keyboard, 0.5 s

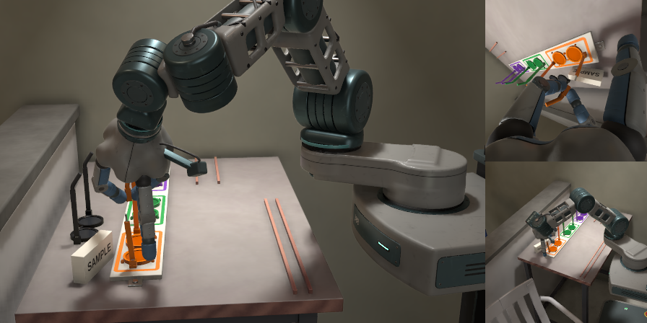R -180 352 929, -23 81 54, -91 3 -42, 4, tips 0 -11 158, 113 0 147, 0 12 158, -115 0 146. Base. Camera 494, 0 31 95, 100 0 0

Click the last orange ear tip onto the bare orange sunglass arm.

> d1 f8 s4 i5 e15 x4 index -1 0 1 ring 3 0 2
